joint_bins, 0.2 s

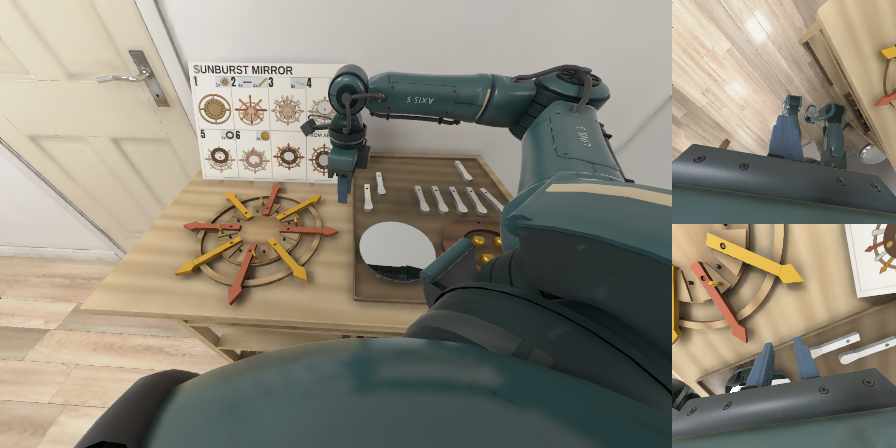R joints 107 68 -102 114 -83 91 7, 406 -311 873, 1 0 -100, 62 -78 0, 28. L joints 134 63 -109 125 -61 96 -122, 328 247 975, -2 -1 -100, -3 -100 1, 0. Torso joints 261. Base. Head -37 46. Camera 94 -49 1190, 56 -42 -72, -61 -80 0

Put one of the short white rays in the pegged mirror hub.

128 145 130 127 127 133 177 64 128 128 128 128 128 128 128 1 128 128 128 128 128 128
